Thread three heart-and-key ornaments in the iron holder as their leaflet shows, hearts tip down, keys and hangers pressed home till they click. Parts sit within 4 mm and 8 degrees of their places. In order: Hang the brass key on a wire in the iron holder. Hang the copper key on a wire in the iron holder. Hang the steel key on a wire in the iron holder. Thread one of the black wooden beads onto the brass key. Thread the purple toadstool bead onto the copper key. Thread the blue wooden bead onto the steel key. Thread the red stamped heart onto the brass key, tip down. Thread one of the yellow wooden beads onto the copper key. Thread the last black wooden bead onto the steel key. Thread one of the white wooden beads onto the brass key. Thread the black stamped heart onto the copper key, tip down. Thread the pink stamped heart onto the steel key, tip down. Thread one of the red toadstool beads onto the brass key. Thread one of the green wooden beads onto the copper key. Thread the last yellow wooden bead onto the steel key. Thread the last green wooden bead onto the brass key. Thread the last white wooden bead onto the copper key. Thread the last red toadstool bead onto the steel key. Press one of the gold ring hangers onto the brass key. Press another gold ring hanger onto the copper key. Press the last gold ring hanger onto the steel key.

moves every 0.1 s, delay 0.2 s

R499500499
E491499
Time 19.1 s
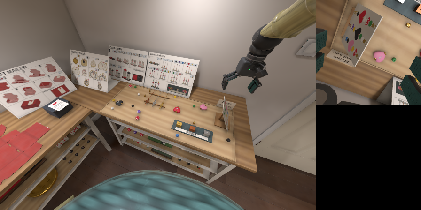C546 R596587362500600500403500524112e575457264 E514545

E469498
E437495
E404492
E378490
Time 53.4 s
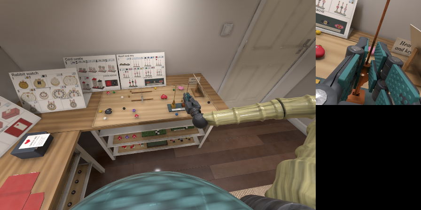C545 R548631401485508599599500515012e657568316 E493545

R500504500
R500501499
R500500499
hold
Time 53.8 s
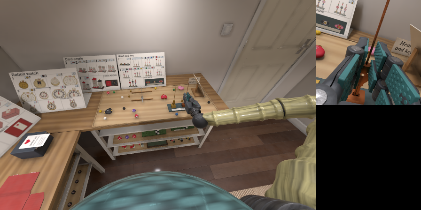C545 R548631401485509599599500515012e657568316 E493545

R500501499
R500503499
R499504500
R499506500
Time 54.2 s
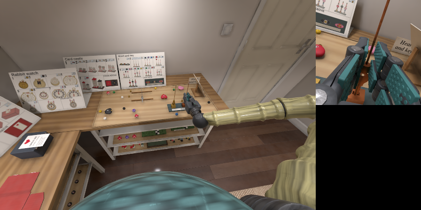C545 R548631401485509598599500515012e657568315 E493545

hold
R500506500
hold
hold
R500503501
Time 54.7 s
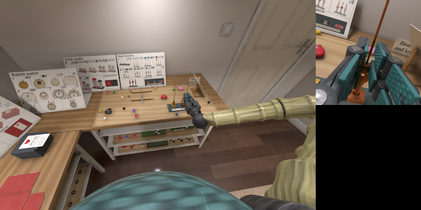C545 R548631401485508599599500515012e657568316 E493545

R500500501
R500499502
R499499502
R499500501
R499503500
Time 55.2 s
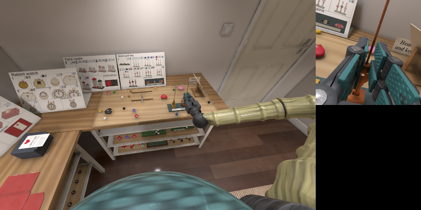C545 R548631401485510598599500515012e657568315 E493545

R500506500
R500506500
R500507500
hold
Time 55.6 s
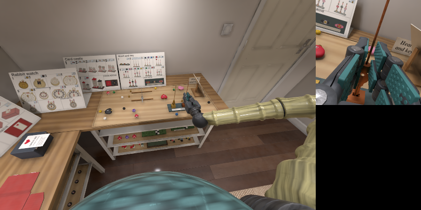C545 R548631402485509598599500515012e657568316 E493545

hold
hold
R500502499
R500499499
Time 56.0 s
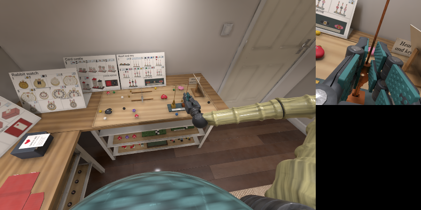C545 R548631402485508599599500515012e657568316 E493545

R500498499501500500500
R500498499503500500500
R500500500503500500500
R499501500503500500500
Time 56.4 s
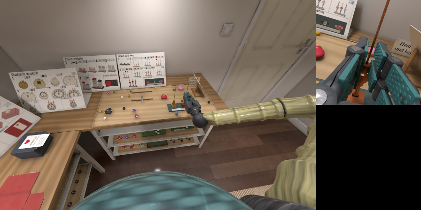C545 R548630401485508599599500515012e657568315 E493545

R499502499
hold
hold
hold
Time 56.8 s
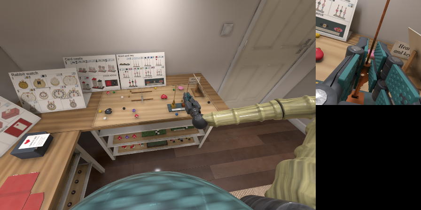C545 R548631401485505599599499515012e657569316 E493545

R500502500
R500503500
R499505500
R499505500
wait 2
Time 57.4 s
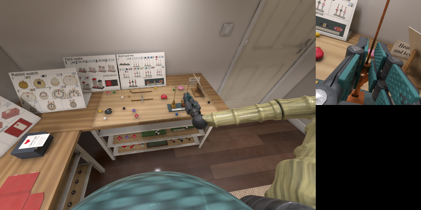C545 R548632401485505599599499515012e656569316 E493545

hold
hold
R500507500
R500512500
R499516500
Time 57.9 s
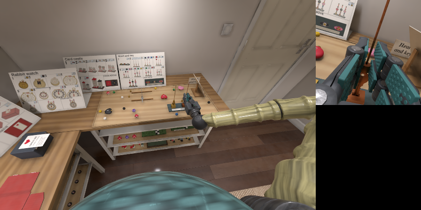C545 R548632401485505599599499515012e656570317 E493545

R499516500
R500513499
R500513499
hold
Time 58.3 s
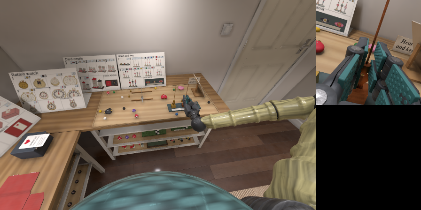C545 R548637401485504599599499515012e655572319 E493545

hold
hold
hold
R500505500
R500500500
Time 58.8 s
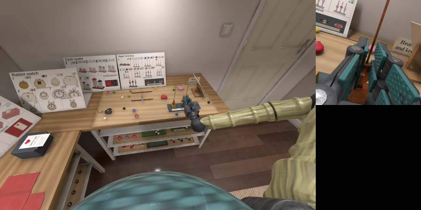C545 R548638402486502599599499514012e654573320 E493545

R500499500
hold
hold
R499500500
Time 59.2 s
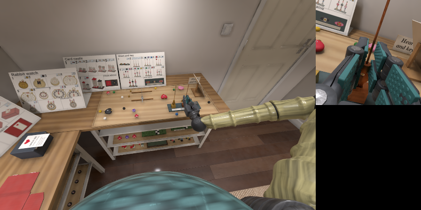C545 R548637401485505599599500515012e655572318 E493545

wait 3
R500501499500500500520
hold
hold
R500501500
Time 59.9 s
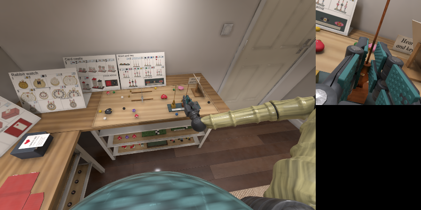C545 R548637401485505599599500515018e655572318 E493545

R500500498
R500498492
R501496485
R501495480500501500500
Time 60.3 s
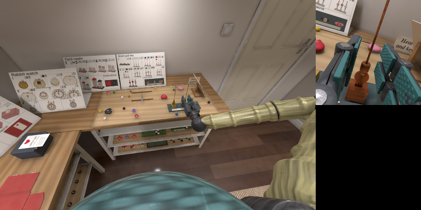C545 R548637400485505599599500515032e655572318 E493545

R495495478498502500500
R481496480493503499500
R466496484488504499500
R452496489482504499500
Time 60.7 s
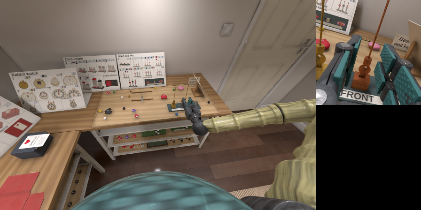C545 R547635392487508599599500513032e657572316 E493545

R445496494478504498508
R444494501476503497500
R445493507475502498500
R447493512475500499500
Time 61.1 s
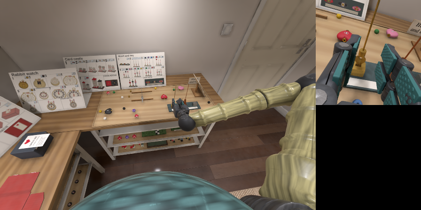C545 R526633388493535593600500507040e642564332 E493545

R448494518474499499500
R450494524473498498500
R451495529474497498500
R453497533474497498500e458485518
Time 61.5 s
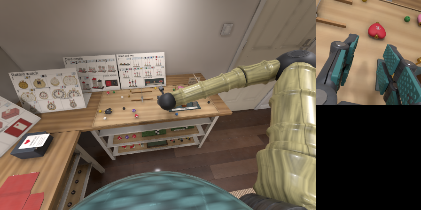C545 R504630394495567574600499507040e621550346 E493545

R456499536475497498500e456496519
R459503539476497498500e453504520
R461507541477497498500e450512521
R463512541477498498500e446521521
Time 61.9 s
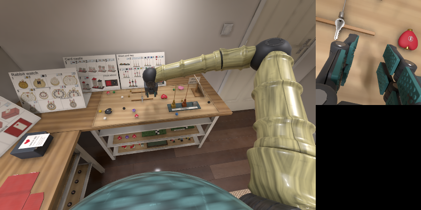C545 R484628409496590543599499511040e601543355 E493545

R467517540478499498500
R473522534480500498500
R479524525483501498500
R489521514488500498500
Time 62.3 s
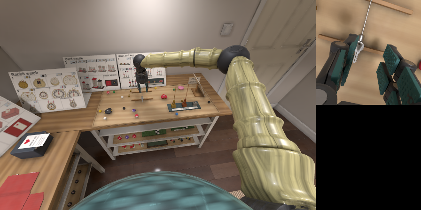C545 R468633427499600509599500514040e576552365 E493545

R496516506492500498500
R500509501
hold
R501501500
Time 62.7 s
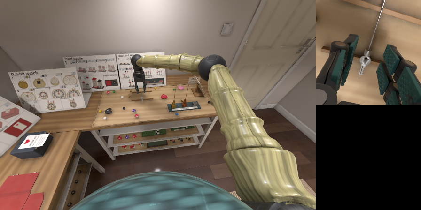C545 R463640432501600491599500514040e559563368 E493545

hold
hold
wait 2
R501500499
hold
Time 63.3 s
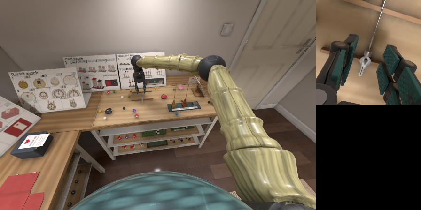C545 R463641432502600492599499514040e559563368 E493545

R500501500
hold
hold
R501508499
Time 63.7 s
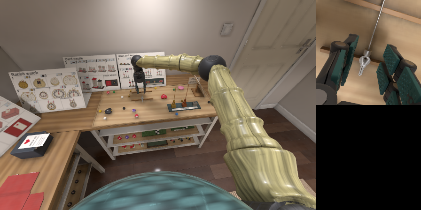C545 R463641432502600492599500514040e559563368 E493545

R501515499499500501500
R501523500
R501527500
R500523499
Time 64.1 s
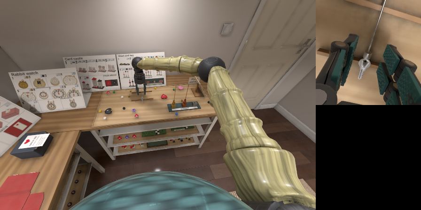C545 R463645432501600491599500514040e559565369 E493545

R500514499
R500506500
hold
hold
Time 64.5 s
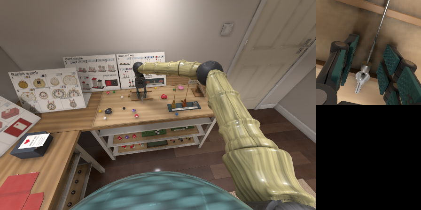C545 R464653432501600491599501514040e559569369 E493545

R500501499500499500460
hold
hold
hold
hold
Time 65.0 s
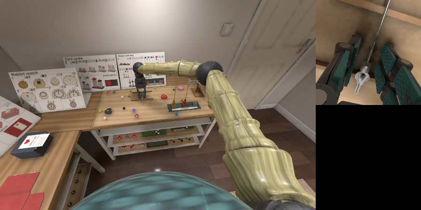C545 R464653432501600491599501515022e559570369 E493545

hold
R500500500
R500494500
R500485500
R503472497502500500500
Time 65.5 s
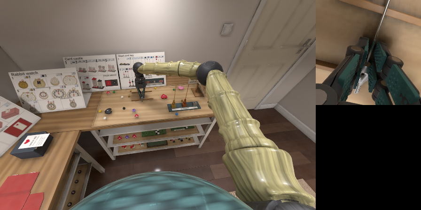C545 R464653432501600491599501515012e559570369 E493545

R507460492504500500500
R515453485507500501500
R523452479509500501500e547463488
R529454476511499502500
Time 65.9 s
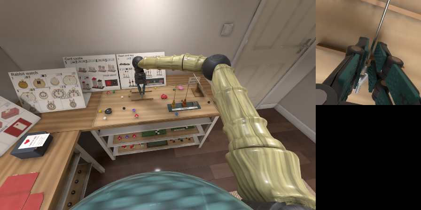C545 R466639429501600496599500515012e563562368 E493545

R533457475512498502500
R536459474513498502500
R539461475514499502500
R542463477515499503500
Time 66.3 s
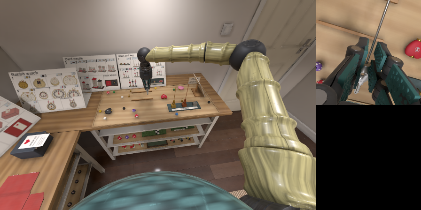C545 R479619419498599515599500516012e585546361 E493545

R545466478515499503500e560484466
R547469479516499503500e561491463
R549472480517499503500e561495459
R552476482517499503500e562501455
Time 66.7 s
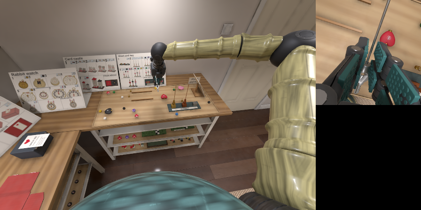C545 R501601408492591541598501518012e618535343 E493545

R555481483518499503500e561510452
R556488485519500503500e559520450
R556495487519500503500e557528447
R556504490519501503500e553529444
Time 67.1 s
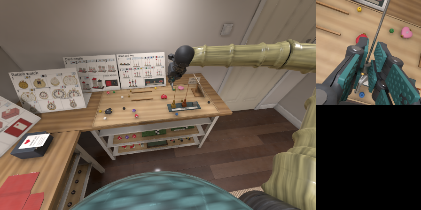C545 R521593401487578561598500520012e639537328 E493545

R555511492520501503500e546522441
R552520493520502503500e540530444
R549528495520502503500
R543536499519503503500
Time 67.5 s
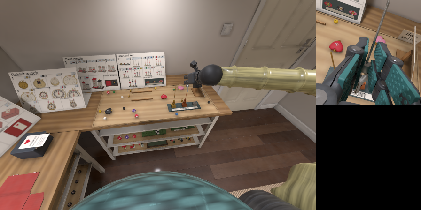C545 R546595397484556582598500519012e662549304 E493545

R535540502518503503500
R527540505517502502500
R520541508516502502500
R514540509515502502500
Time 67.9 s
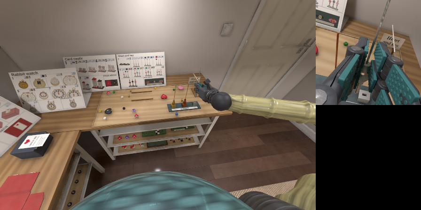C545 R563610397485530594599500515012e673567285 E493545

R507530509511501501500
R501518507507500500500
R499508503
hold
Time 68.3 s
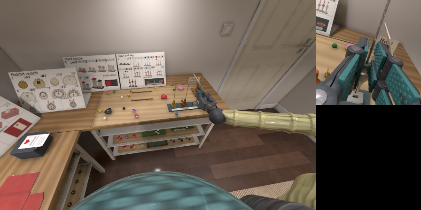C545 R568623400487511598599500514012e673574286 E493545

R500500500500500500500
hold
hold
R499501500
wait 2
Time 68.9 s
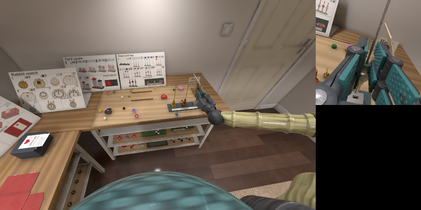C545 R568624401486510599599500514012e672575288 E493545

R499501501
hold
hold
hold
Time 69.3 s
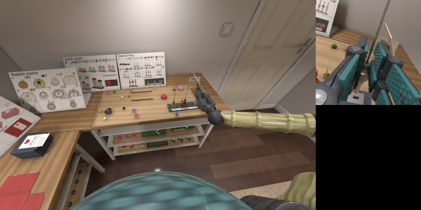C545 R568625401486510599599500514012e672575288 E493545

R501506502
R502511505
R501512505501499499500
R500511503
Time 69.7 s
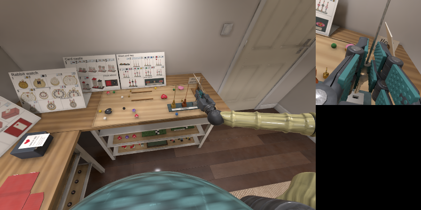C545 R568626402487509599599500514012e672575289 E493545

R500508502
R500506502
R500506502
R500505502
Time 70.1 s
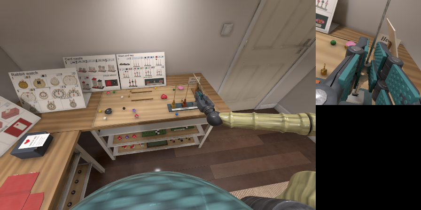C545 R568630404486509599599499514012e671575291 E493545

R500505501
R499506499
hold
R499503500
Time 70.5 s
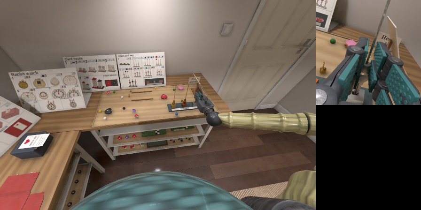C545 R569632404486509599599499514012e671576292 E493545

hold
hold
R500505500
R500511500
R500514499
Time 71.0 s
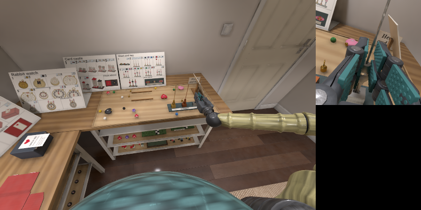C545 R568633404486509599599499514012e670576293 E493545

R499514499
R499512499
R500512499
R500512499
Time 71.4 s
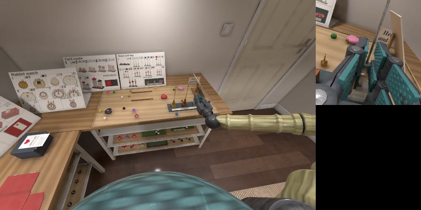C545 R568637404486508599599499514012e669577295 E493545

hold
hold
R500511500
R500505500
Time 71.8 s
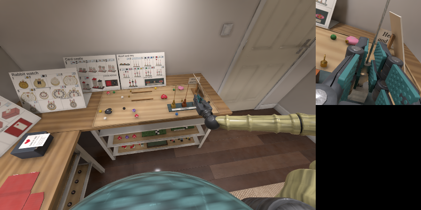C545 R568637405486506599599499514012e669577296 E493545

R500500500
R500499499
hold
hold
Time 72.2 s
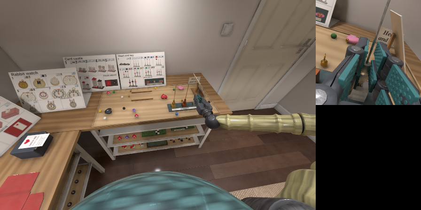C545 R568637404486508599599499514012e669577295 E493545

R499500499
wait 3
R499500499500500500520
hold
hold
R500502500
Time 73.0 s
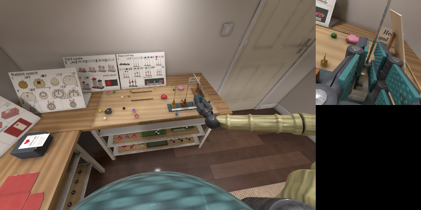C545 R568637404486509599599499514013e669577295 E493545

R501501498
R501498493
R501496486499501500500
R503494478498503499500
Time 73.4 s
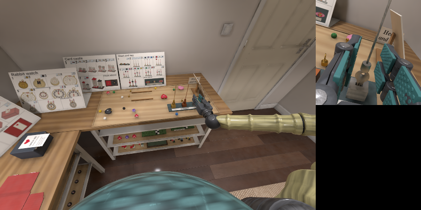C545 R569637403486509599599499514032e670577294 E493545

R510491476496507499500
R521487481492513500500
R529485491489518501506
R535486504486522501500
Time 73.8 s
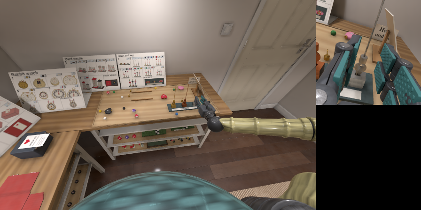C545 R571634395491512599600499509032e673577287 E493545

R538489516484524502500
R535495525484524504500
R530502531484524506500
R525510534483524507500
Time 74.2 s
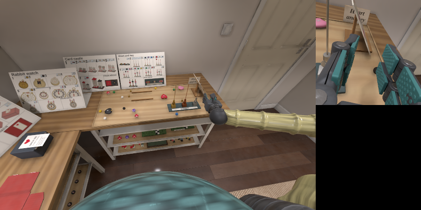C545 R586628396520532593598500479038e674573285 E493545

R519516533484523508500
R513519527487521508500
R509519519489517507500
R505514511493511505500
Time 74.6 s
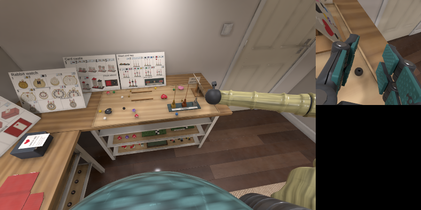C545 R597631409543555571585500448038e666566301 E493545

R501509505496506503500
hold
R499501501500501501500
R500501500
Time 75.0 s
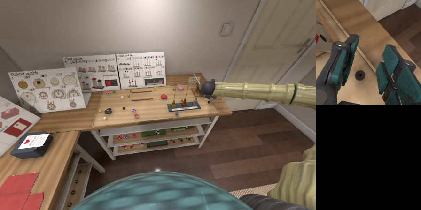C545 R600638415550566555574500433038e660564310 E493545

hold
hold
R500507499e500504500
R500515498500500499500e499506502
